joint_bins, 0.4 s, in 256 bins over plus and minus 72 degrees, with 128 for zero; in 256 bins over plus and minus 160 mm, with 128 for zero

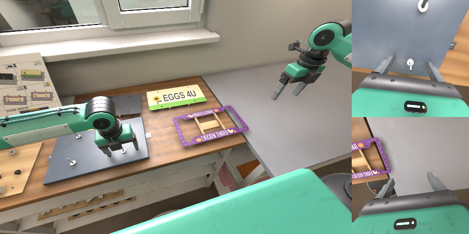R joints 65 92 -52 110 96 -102 19, 427 -551 170, 0 1 -100, -1 -100 -1, 92. L joints 83 36 -91 123 82 -89 88, 443 97 30, 1 0 -100, 0 -100 0, 91. Torso joints 512. Base. Head -16 48. Camera 129 -24 521, 64 -18 -75, -28 -96 0

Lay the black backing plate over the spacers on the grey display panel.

128 115 130 132 126 125 144 213 133 128 133 129 136 123 129 212 128 128 128 128 128 128
